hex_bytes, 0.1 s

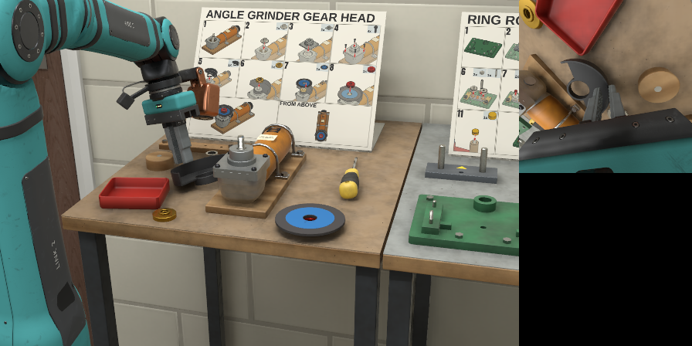R -162 492 1297, 21 96 -19, -71 28 65, 14. Camera 532, -1 38 93, 100 3 0

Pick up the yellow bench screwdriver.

7C474775C7E385A93C953
